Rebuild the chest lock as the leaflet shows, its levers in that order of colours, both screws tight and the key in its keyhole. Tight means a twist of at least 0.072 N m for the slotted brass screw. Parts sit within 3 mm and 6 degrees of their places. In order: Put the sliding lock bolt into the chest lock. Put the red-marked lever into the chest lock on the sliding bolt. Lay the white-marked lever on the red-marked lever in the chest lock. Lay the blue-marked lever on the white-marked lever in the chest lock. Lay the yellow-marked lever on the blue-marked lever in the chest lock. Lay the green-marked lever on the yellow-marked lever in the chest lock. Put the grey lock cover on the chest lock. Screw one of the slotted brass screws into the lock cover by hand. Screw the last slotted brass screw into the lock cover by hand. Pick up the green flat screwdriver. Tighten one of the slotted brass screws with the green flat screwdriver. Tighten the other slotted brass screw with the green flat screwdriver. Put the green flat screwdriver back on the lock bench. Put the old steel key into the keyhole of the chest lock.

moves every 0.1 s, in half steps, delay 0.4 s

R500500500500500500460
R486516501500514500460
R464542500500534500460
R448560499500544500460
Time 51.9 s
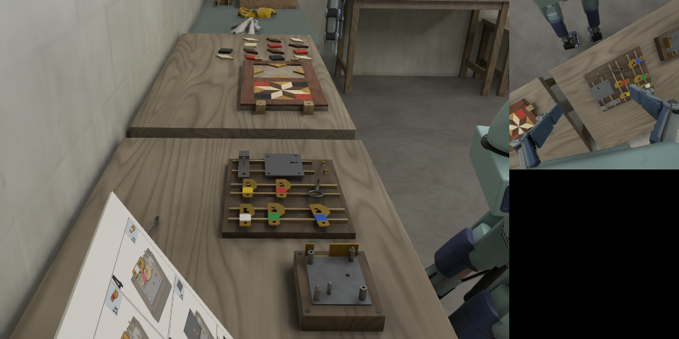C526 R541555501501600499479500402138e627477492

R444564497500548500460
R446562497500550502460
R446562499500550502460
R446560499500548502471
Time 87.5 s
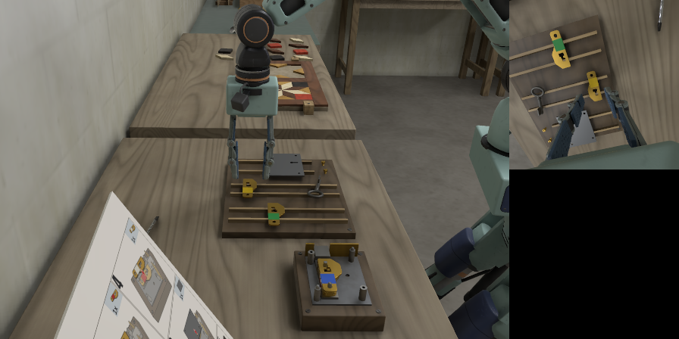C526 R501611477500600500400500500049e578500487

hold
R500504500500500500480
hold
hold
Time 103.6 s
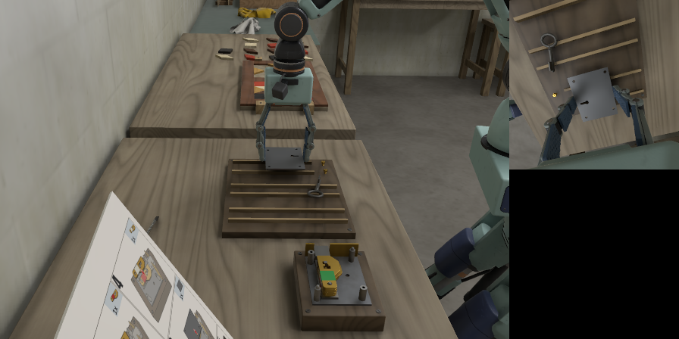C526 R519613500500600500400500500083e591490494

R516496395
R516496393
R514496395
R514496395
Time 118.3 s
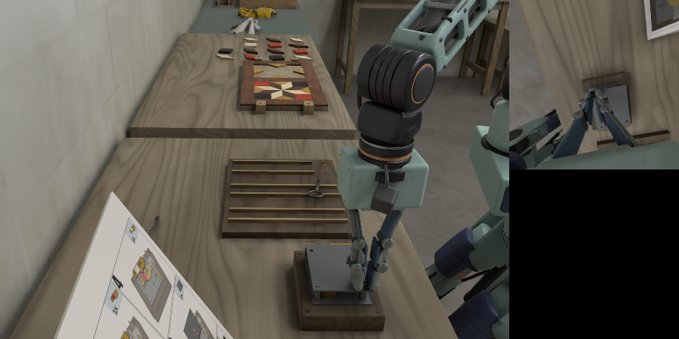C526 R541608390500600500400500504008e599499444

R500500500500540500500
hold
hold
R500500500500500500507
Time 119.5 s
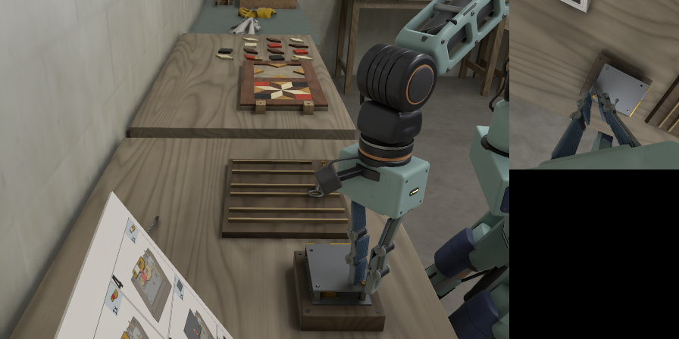C526 R541608390500600500433500574015e606501437

R500500500502388500500
R500500500502390500500
R500500500500390500500
R498500500500390500500
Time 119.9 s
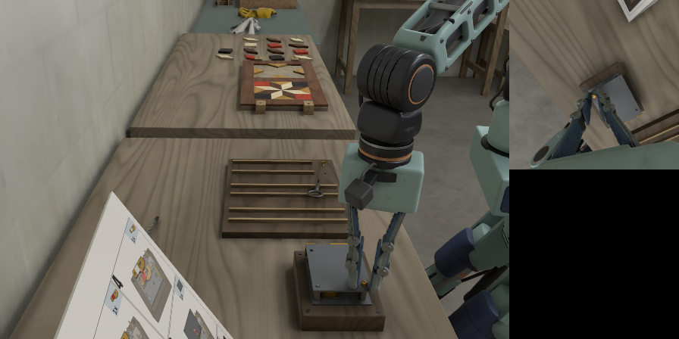C526 R542608390500600500401500517015e603500440

R500500500500390500500
R500500500500392500500
R500500502502392500500
R500500500502390500500
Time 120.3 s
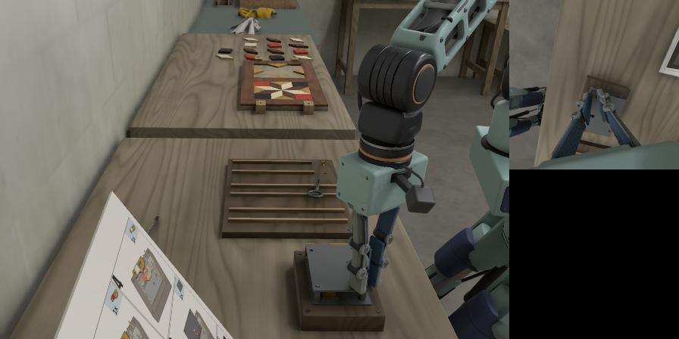C526 R542608390500600500422500438015e599499444

R500502500500390500500
R500500500500390500500
R500500500502390500500
R500500500502390500500
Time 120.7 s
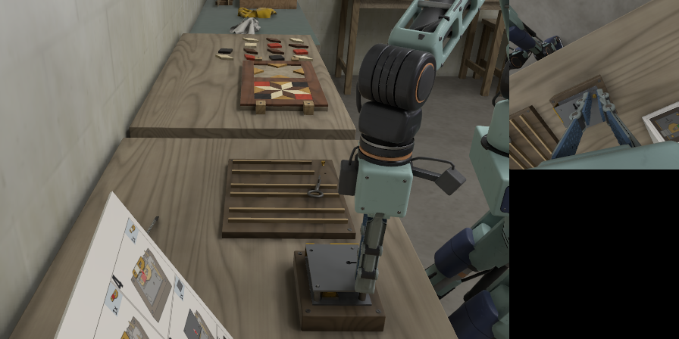C526 R542608390500600500494500400015e595499449

R500500500500390500500
R500500500500390500500
R500502500502390500500
R500502500502390500500
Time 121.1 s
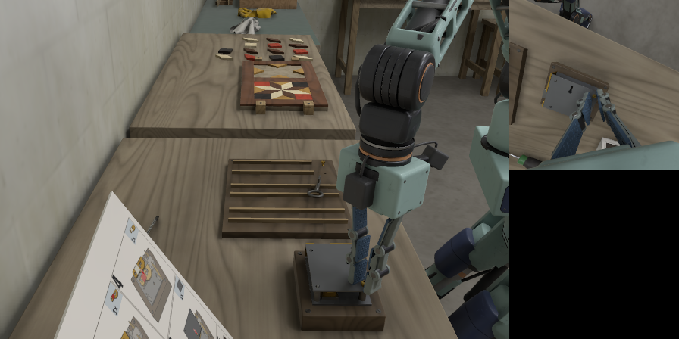C526 R542608390500600500570500428015e590500453

R500500500502390500500
R500500500502390500500
R500500500500390500500
R498500500500390500500
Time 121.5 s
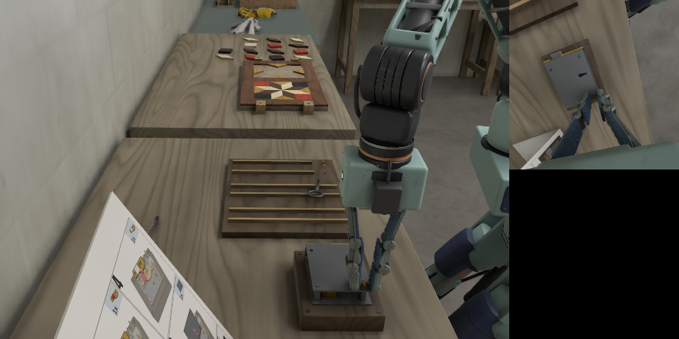C526 R542608390500600500600500504015e585502457

R500502502500390500500
R500502500500390500500
R500500500502390500500
R500502500502390500500
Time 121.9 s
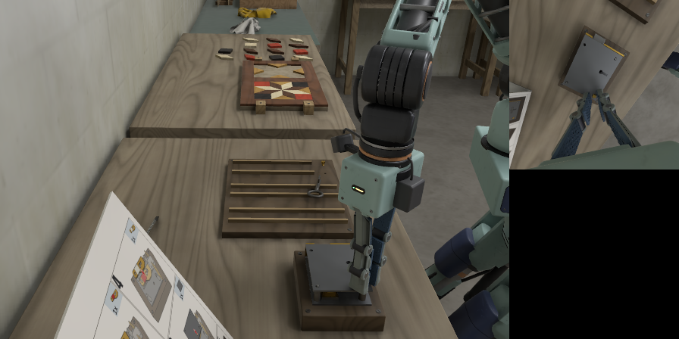C526 R542608390500600500564500577015e580504461

R500502500500390500500
R498500500500400500500
R498500500500442500500
R500500500
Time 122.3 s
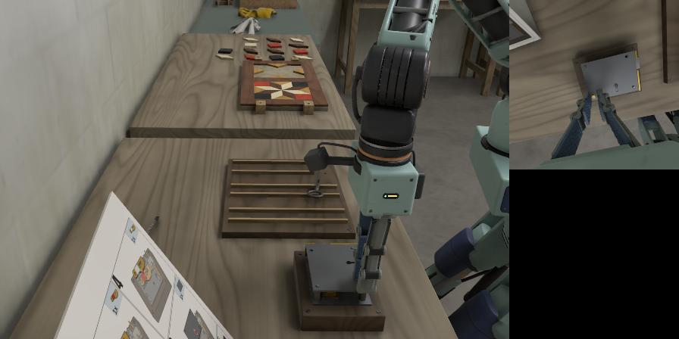C526 R542608390500600500486500599015e575508465

R502500500500498500500
R500500500500500500492
R500500500
hold
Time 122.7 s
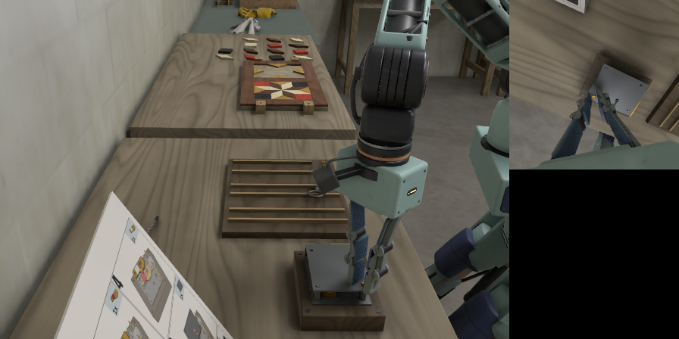C526 R541608390500600500434500575015e571511468

hold
hold
R500500500500530500497
R500500500500574500500
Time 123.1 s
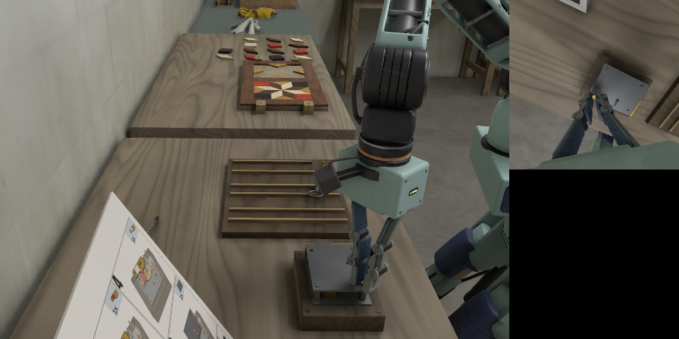C526 R542608390500600500434500575009e571511468

R500500500500602500500
R500500500500610500500
R500500500500610500500
R500500500500610500500
R500500500500610500500
